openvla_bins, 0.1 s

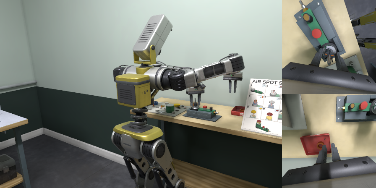R 592 -21 1547, 6 97 24, -89 -6 45, 16. L 362 66 1595, 6 97 24, -98 10 -14, 41. Base. Camera 536, -6 -97 -23

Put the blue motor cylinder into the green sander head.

128 128 128 128 128 128 36 128 120 126 128 128 128 94 128 128 128
